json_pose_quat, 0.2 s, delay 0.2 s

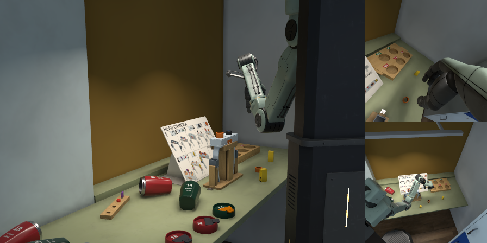R 681 -29 1112, 1 2 -100, 71 -71 0, 45, tips 19 24 149, 31 88 150, 8 88 150, -13 48 80. Base. Camera -1007 553 1327, 98 -13 -16, -14 -99 -1
{"arm": {"position": [0.681, -0.029, 1.112], "rotation": [0.005, -0.924, -0.382, -0.007], "gripper": 0.045, "thumb": [0.019, 0.024, 0.149], "index": [0.031, 0.088, 0.150], "middle": [0.008, 0.088, 0.150], "ring": [-0.013, 0.048, 0.080]}, "base": [0.000, 0.000, 0.000]}

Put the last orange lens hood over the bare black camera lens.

{"arm": {"position": [0.681, -0.029, 1.113], "rotation": [0.005, -0.924, -0.382, -0.008], "index": [0.031, 0.089, 0.150], "middle": [0.008, 0.089, 0.150]}, "base": [0.046, -0.003, -0.127]}
